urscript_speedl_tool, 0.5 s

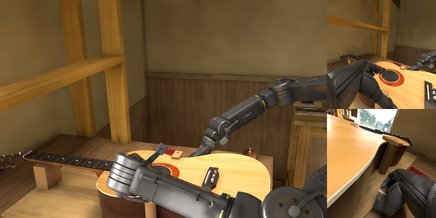R 101 598 1000, 2 93 -36, -100 0 -6, 8, tips 15 25 91, 15 54 91, 5 36 62, -8 34 55, -18 33 50. L -43 403 708, 50 68 53, 61 16 -78, 81, tips 13 10 103, 18 -89 104, 3 -90 105, -11 -90 102, -24 -88 86. Base. Camera 1479, -1 32 95, 100 4 0

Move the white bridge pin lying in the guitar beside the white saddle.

speedl(in_tool([-0.001, 0.000, 0.003, -0.01, -0.02, 0.01]), a=5) # right
rq_move(226) # right
set_thumb([-0.001, 0.000, 0.001]) # right
set_index([0.000, -0.003, 0.001]) # right
set_middle([0.000, 0.000, 0.000]) # right
set_ring([0.000, 0.000, 0.000]) # right
set_little([0.000, 0.000, 0.000]) # right
speedl(in_tool([0.000, 0.000, 0.000, 0.00, 0.00, 0.00]), a=5) # left
rq_move(0) # left
set_thumb([0.000, 0.000, 0.000]) # left
set_index([0.000, 0.000, 0.000]) # left
set_middle([0.000, 0.000, 0.000]) # left
set_ring([0.000, 0.000, 0.000]) # left
set_little([0.000, 0.000, 0.000]) # left
set_base([0.000, 0.000, 0.000])
